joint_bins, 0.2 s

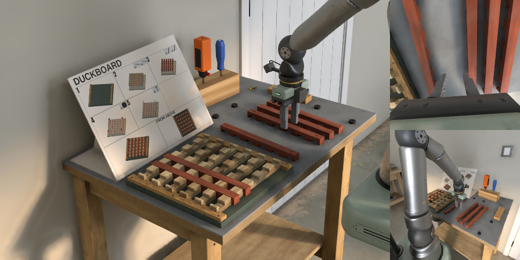R joints -34 6 -30 130 5 44 7, 391 33 64, 0 0 -100, -11 -99 0, 36. Torso joints 412. Base. Camera -463 1446 897, 58 -67 -46, -77 -64 -4

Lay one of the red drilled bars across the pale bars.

122 127 132 124 126 133 140 84 128 128 128 128
